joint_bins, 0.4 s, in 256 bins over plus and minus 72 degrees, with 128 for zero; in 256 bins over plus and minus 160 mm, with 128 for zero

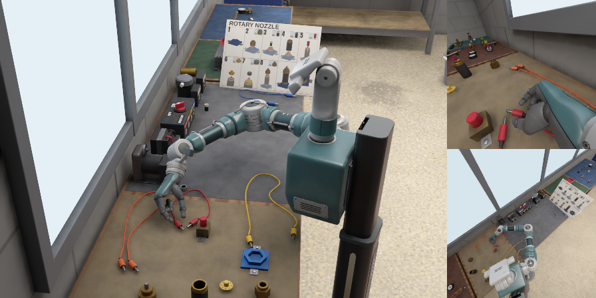R joints 78 22 -91 89 121 -45 2, 444 170 33, -60 33 -73, 49 87 -1, 15, tips 15 25 125, 15 68 125, 6 43 74, -10 40 66, -21 39 59. Torso joints 614. Base. Camera -312 1356 1128, 38 -77 -52, -89 -45 0

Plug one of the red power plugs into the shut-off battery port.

126 127 126 127 129 130 125 42 128 128 128 128 128 128 128 128 128 128 128 128 128 128 128 128 128 128 128
